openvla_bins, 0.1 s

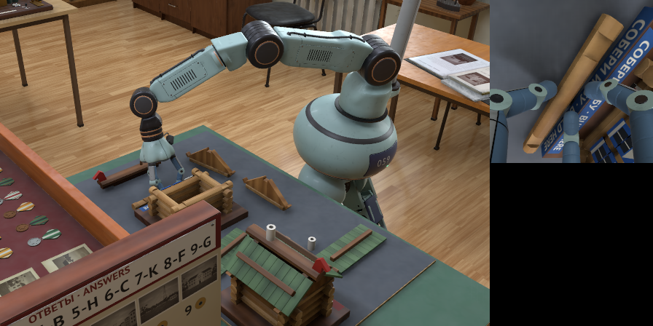R -220 72 1648, 19 93 31, 66 11 -75, 33, tips 0 -26 146, 21 12 145, -21 12 145. Base. Camera 965, 2 -85 -53

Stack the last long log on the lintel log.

128 129 129 128 128 128 37 128 131 127 124 125 126 132 126 126 128 128 128
